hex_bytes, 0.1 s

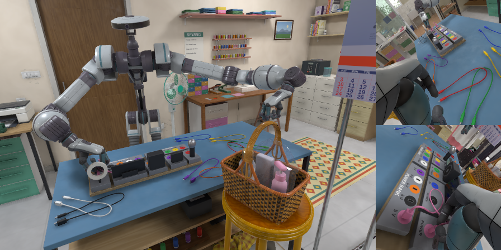R -426 505 802, 4 99 -10, 98 -2 20, 0, tips 23 49 134, 27 69 136, 9 55 83. L 429 392 1068, 0 100 0, 91 0 40, 9, tips 24 -37 133, 26 -79 135, 9 -54 93. Base. Camera 576, -2 35 94, 100 4 0

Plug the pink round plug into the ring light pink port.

800800800800800800F328017CC7FF7F88367FE800800800800800800800800800EC7800800800800800800800800800800800800
